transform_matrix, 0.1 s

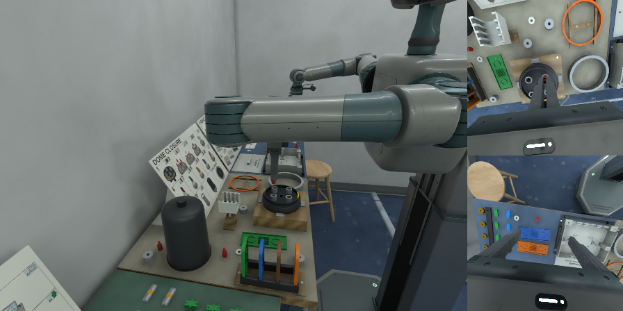R 351 -604 169, 0 0 -100, 0 100 0, 128. L 422 -29 145, 0 0 -100, -1 -100 0, 6. Base. Camera 373 785 601, 22 -88 -41, -97 -22 -4
right matrix: -1.000 0.001 -0.002 0.351 0.001 1.000 0.001 -0.604 0.002 0.001 -1.000 0.169; gripper: 0.128
left matrix: 1.000 -0.009 0.004 0.422 -0.009 -1.000 -0.005 -0.029 0.004 0.005 -1.000 0.145; gripper: 0.006
base: 0.000 0.000 0.000

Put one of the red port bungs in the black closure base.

right matrix: -1.000 0.001 -0.001 0.351 0.001 1.000 0.000 -0.605 0.001 0.000 -1.000 0.169
left matrix: 1.000 -0.009 -0.003 0.419 -0.009 -1.000 -0.004 -0.029 -0.003 0.004 -1.000 0.136; gripper: 0.000
base: 0.000 0.000 0.001
